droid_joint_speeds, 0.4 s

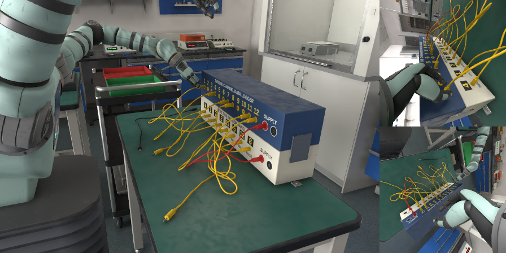R joints 169 50 -127 75 -56 89 91, 503 -97 452, 45 -38 -80, 0 90 -43, 9, tips 13 24 104, 13 54 105, 5 37 63. L joints 109 87 -105 92 -43 35 73, 622 312 160, 60 4 -80, -13 99 -5, 8, tips 13 -24 105, 13 -54 105, 6 -36 62. Torso joints 177. Base. Camera 218 -733 458, 31 87 -39, 94 -34 -1

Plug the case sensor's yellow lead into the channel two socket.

[0.00, 0.00, 0.00, 0.00, 0.00, 0.00, 0.00, 0.89, 0.000, 0.000, 0.000, 0.000, 0.000, 0.000, 0.000, 0.000, 0.000, 0.10, 0.07, 0.00, 0.06, -0.07, 0.11, 0.03, 0.90, 0.000, 0.000, 0.000, 0.000, 0.000, 0.000, 0.000, 0.000, 0.000, 0.000, 0.000, 0.000, 0.000]
